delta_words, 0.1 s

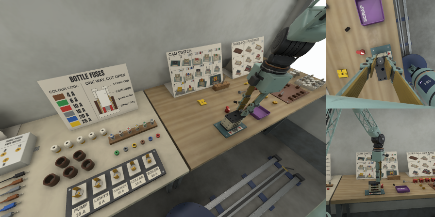R 443 476 446, 0 100 0, 9 0 -100, 32. Base. Camera 602, 0 72 69, 100 0 0

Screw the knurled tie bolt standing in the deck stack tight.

R right 0 ccw 20 B500500500
